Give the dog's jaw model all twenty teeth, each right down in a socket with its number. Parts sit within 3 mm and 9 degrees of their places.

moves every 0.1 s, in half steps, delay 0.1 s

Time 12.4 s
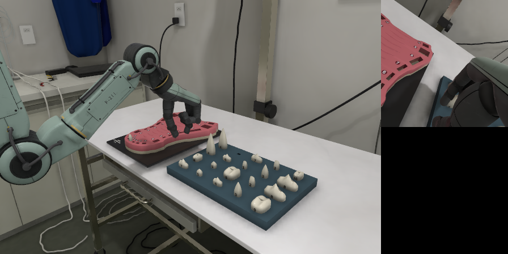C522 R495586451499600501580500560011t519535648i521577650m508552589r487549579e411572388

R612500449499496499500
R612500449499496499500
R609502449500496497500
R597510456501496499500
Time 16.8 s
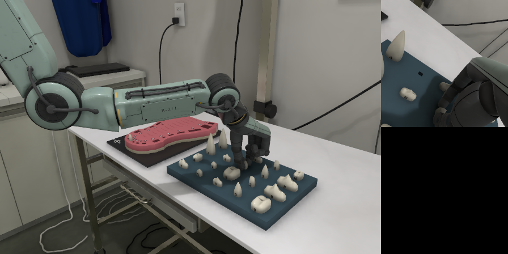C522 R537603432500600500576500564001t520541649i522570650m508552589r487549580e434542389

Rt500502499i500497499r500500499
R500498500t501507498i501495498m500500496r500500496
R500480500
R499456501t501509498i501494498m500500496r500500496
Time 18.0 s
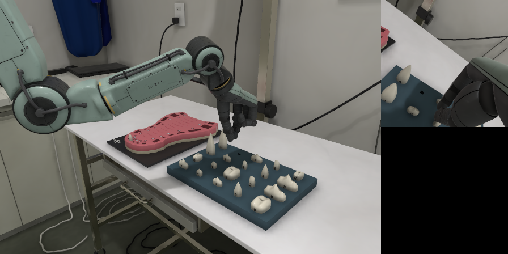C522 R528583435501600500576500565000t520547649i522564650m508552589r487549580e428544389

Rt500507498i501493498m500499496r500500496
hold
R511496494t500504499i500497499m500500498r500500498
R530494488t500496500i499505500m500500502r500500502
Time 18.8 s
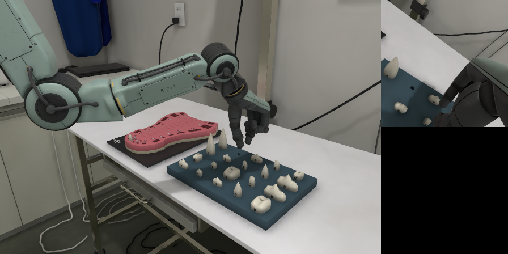C522 R536587432500600500576500565007t519538649i521575650m508553589r487549579e433542389

R501532499
hold
R500502500
hold
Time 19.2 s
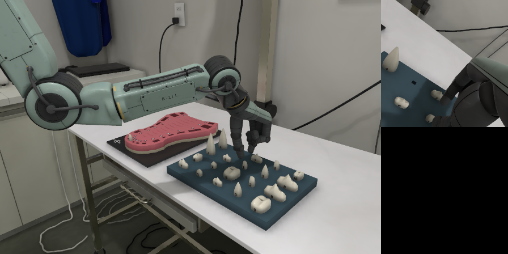C522 R537593432500600500576500564011t519535649i521577650m508553590r487549579e434542389

hold
R499508501
R499520501t500501500i500499500
R500530500
R501536501t500505499i500495499m500500498r500500499
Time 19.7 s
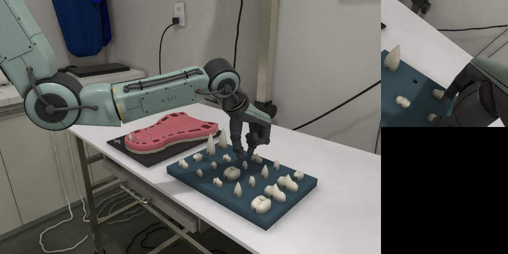C522 R537595432500600500576500564011t519535649i521577650m508553590r487549579e433542389

R500536500t500502500i500498500m499500500r500500501
R500528500t500504500i500496500
R500516500i500497501m500500501r500500501
Rt500504500i501496500
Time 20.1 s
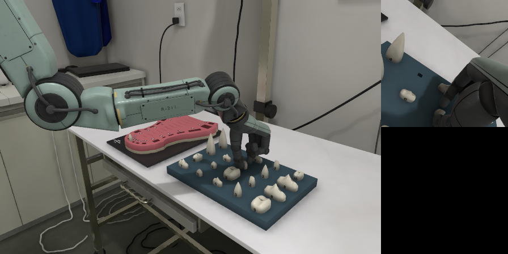C522 R537602432500600500576500565006t520538648i521574650m507553589r487549580e433542389

Rt500504500i501495500
Rt500504500i501494500
Rt500499500
Rt500503499i500497499m500500499r500500499
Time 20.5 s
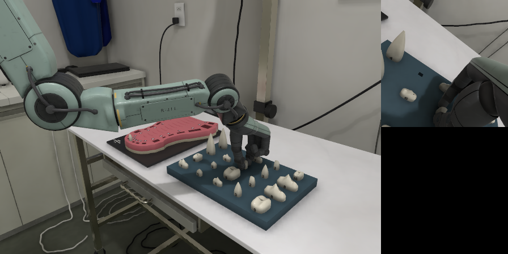C522 R537603432500600500576499564001t520541649i522570651m508553589r487549580e433542389

Rt501507498i501494497m500500496r500500496
R499488499
R499466499t501509498i501493498m500500496r500500496
R497438503m500500496r500500497
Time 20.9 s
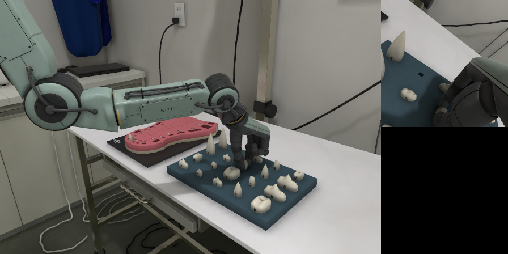C522 R537602432500600500576500564000t520542649i522568650m508553586r487549577e433542389

R491420506m500500496r500500497
R467422515t500507498m500500496r500500497
R436436529499498501500m500500496r500501497
R408458540
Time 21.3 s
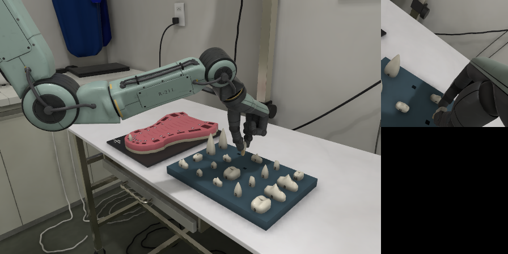C522 R534586433501600500577499564000t519543649i521569651m508553582r487549573e431543389

R391476548500498503500t501506498m500500497r500501498
R381490552500496503500
R379496554r500501498
R379500554501496501500
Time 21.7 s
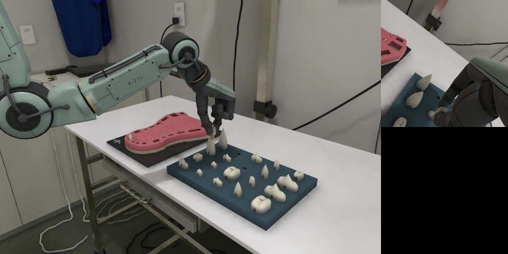C522 R511580443500600500575500566000t519543648i522569651m508553578r487550570e416546388

R379502554501496501500
R381502552500496503500
R382502551500496503500
R389502550501496501500
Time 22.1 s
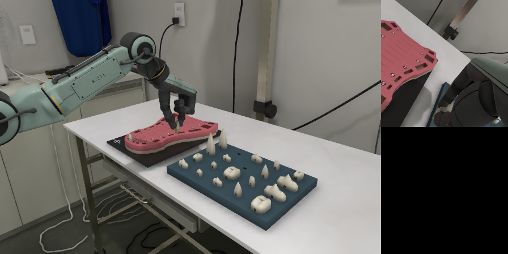C522 R485580455500600499574500567000t519543648i522569651m508553578r487551569e401548381

R396502545
R402504543501496501500
R409512541
R422524534
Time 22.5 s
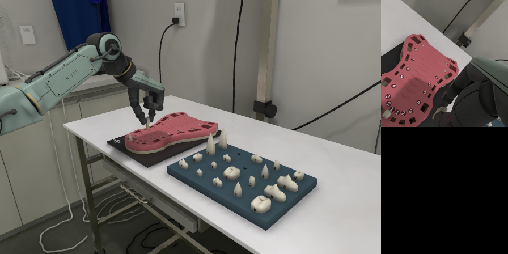C522 R462580465501600500572500569000t519543648i522569651m508553578r487551569e395547373

R453532521500498503500
R482534510
R496520501
R500506500
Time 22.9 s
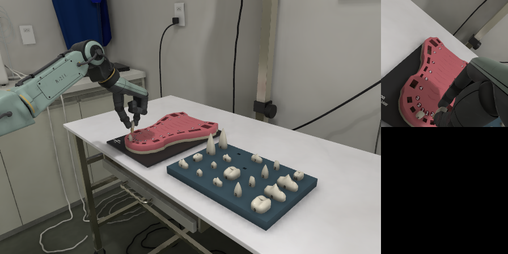C522 R451586470500600499572500570000t519543648i522569651m508553578r487551569e396547370

R500500500
hold
R500504500
R503516503500504500500
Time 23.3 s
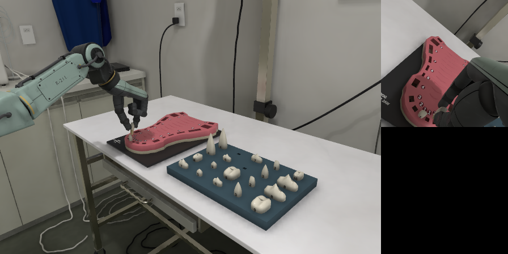C522 R450587470500600500571500570000t519543648i522569651m508553578r487551569e396547370

R503526506500506500500
R503532506
R503530503
R500526500
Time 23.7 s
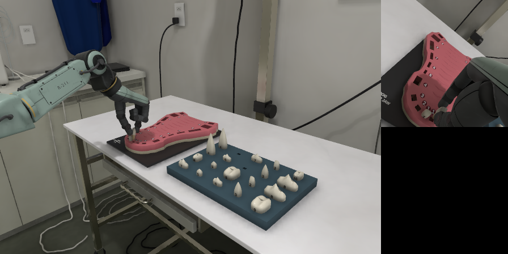C522 R451593471500600499573501568000t519543648i522569651m508553578r487551569e396547370

R499522499
R499518499
R499514499t501504499i501495498
R499512499t500501500i500499500
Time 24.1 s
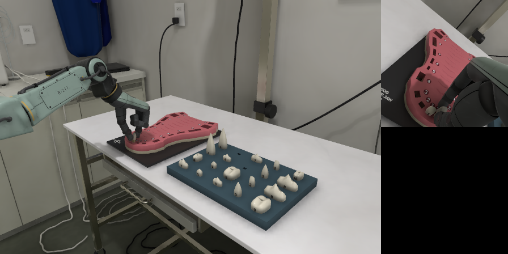C522 R451597471500600500573500568000t519542648i522569651m508553578r487551569e396547370

Rt500501500i500501500
R501502501t500500499
Ri500502500
Rt500500499i499502500
Rt500497500i499506500
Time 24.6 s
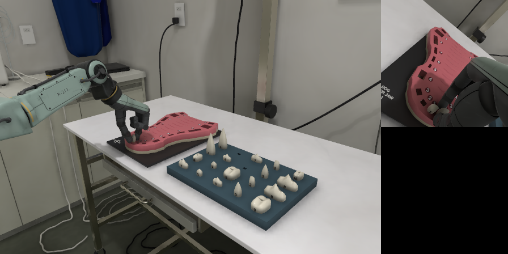C522 R451598471500600500573501568002t519540648i522569650m508553578r487551569e395547369

Rt501495500i499509500m500499503r500499504
Rt501495501m500499506r500499506
Rt500498500i499503500m500500505r500499507
Rt500501500i500499500m500500503r500499506
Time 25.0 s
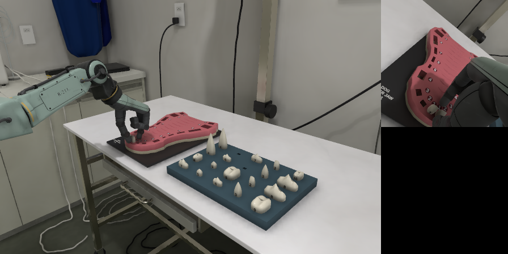C522 R451598471500600500573500568010t520535648i521577650m508552580r487550572e395547369

Rm500500503r500499504
Rr500499503
Rm500500503
R500498500m500500503
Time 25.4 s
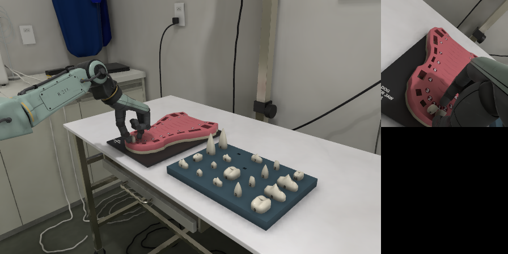C522 R451598471500600500573500568009t520536648i521576650m508552585r487548579e395547369

R500482500
R504462499501502499500m500500503
R524448490
R548444481
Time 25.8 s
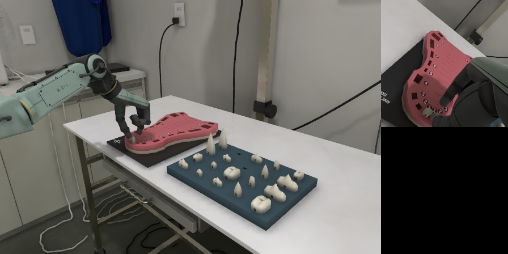C522 R452593470500600500574499568009t520536648i521576650m508552588r487548579e396547369

R575458471
R594476464
R604488460500502500500
R609496457
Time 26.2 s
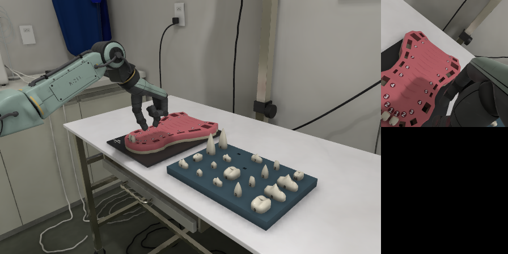C522 R469585464500600501574500567009t520536648i521576650m508552589r487548579e396547375

R614500456t500498500i500502500
R618500455499502499500
R619500453499504499500
R619500453
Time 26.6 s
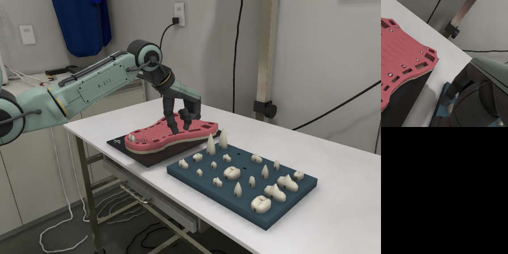C522 R495584454499600501575500567011t520535648i521577650m508552589r487548579e404548383

R619500453
R618500455499502499500
R619500456
R621500455
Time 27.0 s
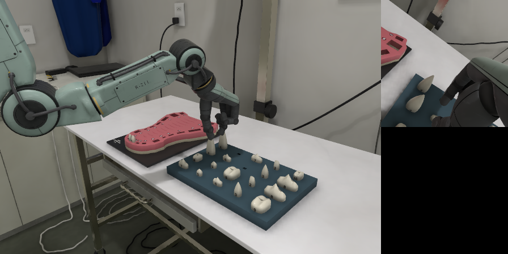C522 R521585444499600500575500566012t519534648i521578650m508552589r487548579e421545389

R619500453500504497500
R618500455
R608510459
R592522466499502499500
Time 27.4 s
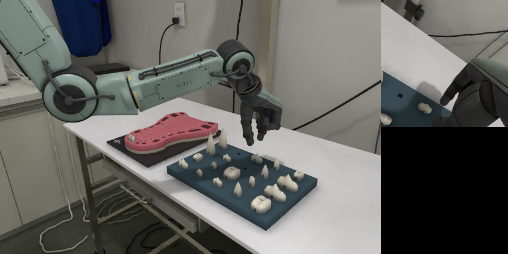C522 R547585433499600501576500565012t519534648i521578650m508552589r487548579e442539391

R564534477
R533538490
R507532499
R499516504
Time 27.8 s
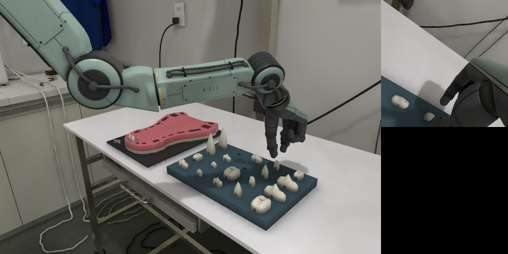C522 R559592429499600500577501564012t519534648i521578650m508552589r487548579e455532391

hold
R499500501
hold
R499506501
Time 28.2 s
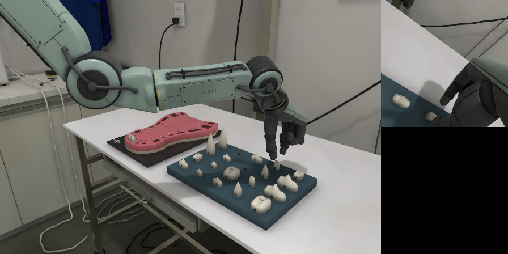C522 R559593429500600500577500564012t519534648i521578650m508552589r487548579e454532391

R500518503
R501528504t500503500i500497500
R501534504i500496499
R500534503t500501500i500499500
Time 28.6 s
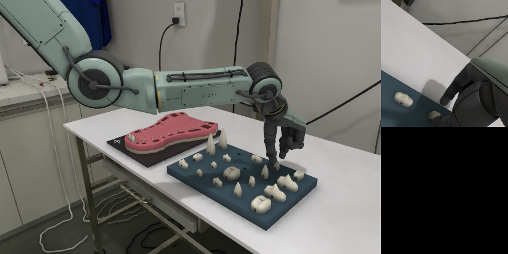C522 R559598430500600500577500564010t520535648i521576650m508552589r487548579e455532391

R499528501t500503500i500497500
R500518500t500504500i500497500
Ri501495500
R499502499t500504500i501495500
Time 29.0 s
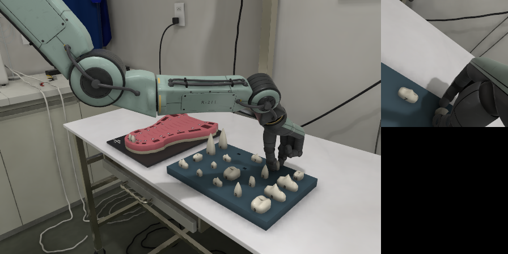C522 R559603430500600500577500564004t520539649i521573650m508552589r487548579e456531391

Rt500504500
Ri500495500
Rt500502499i500497499
Rt500505498i501494498m500500497r500500497
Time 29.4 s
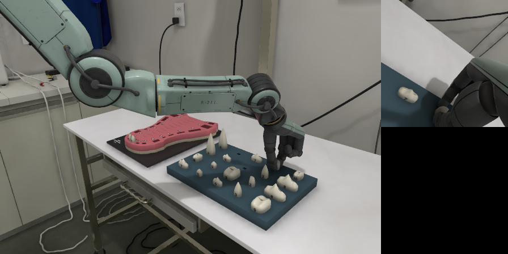C522 R559603430500600500577500564001t520541649i521570651m508552589r487548579e456531391

R500492500t500506498m500499496r500500496
R500470500t500507498i501493498
R499444501m500500496r500500496
R491422503m500500496
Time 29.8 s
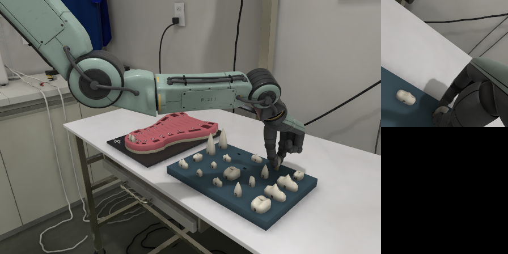C522 R559598430500600500577500564000t519541648i522569650m508551586r487548576e455532391

R473420512500502500500m500500496r500500497
R447436523500506500500m500500496r500501497
R420456533499508501500
R399470543500510503500
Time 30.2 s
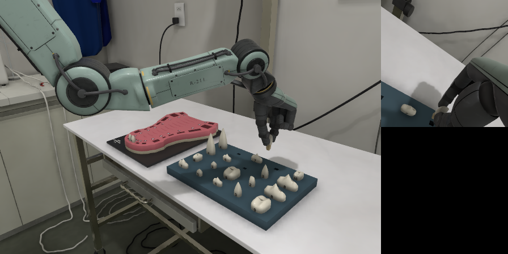C522 R551583433501600500579499561000t519542648i522569650m508552580r487549572e448536392

R385484551500510503500t501507498m500501498r500501498
R378494552499512501500
R378500552500512500500
R378502552501512501500
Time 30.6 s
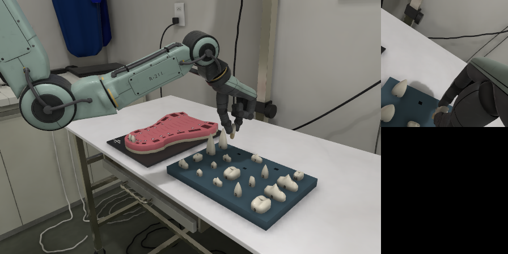C522 R526580444501600500584499554000t519542648i522569650m508553578r487550569e428543392

R378502552500510503500
R379500551500510503500
R382502551500512503500
R386502550501512501500
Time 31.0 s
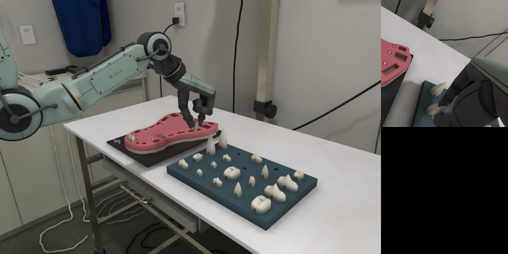C522 R499580455501600500588500547000t519542648i522569650m508553578r487550569e410547388

R389502547501510501500
R393500545500508503500
R398500544500508503500
R399502543500510503500
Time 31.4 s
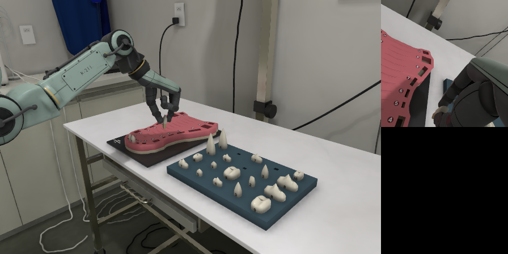C522 R473580466501600500592499539000t519542648i522569650m508553578r487550569e401548381

R399502543500510503500
R402504543501508501500
R408514543501508501500
R425526535500508503500
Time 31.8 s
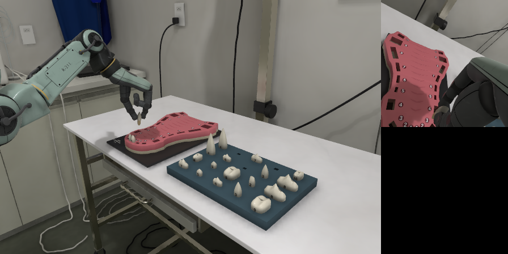C522 R454580474501600501595499532000t519542648i522569650m508553578r487550569e401548380

R456534521
R483532508
R496518501t502506499m500501500r500501500
hold
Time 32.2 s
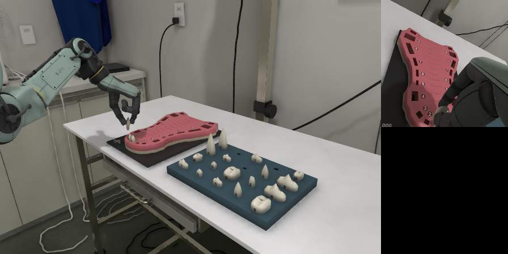C522 R446587478500600500596500530000t519542648i522569650m508553578r487550569e401548382

hold
hold
R499514499501500496500
R497526497503498492500
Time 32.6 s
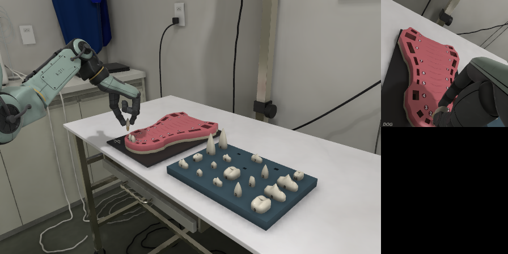C522 R445587478500600501595500530001t520542649i522569650m508554578r487551569e401548381

R497532497503498492500
R499530499503500492500
R499528499
R499522499
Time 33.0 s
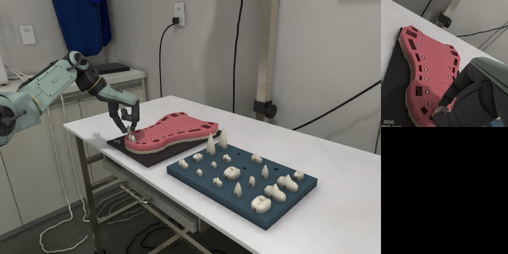C522 R445594477506600502595493530001t520542649i522569650m508554578r487551569e401547378

R500518500
R500514500t501505499i501495499
R500508500t500502500i500498500
R500504500t500499500i500501500
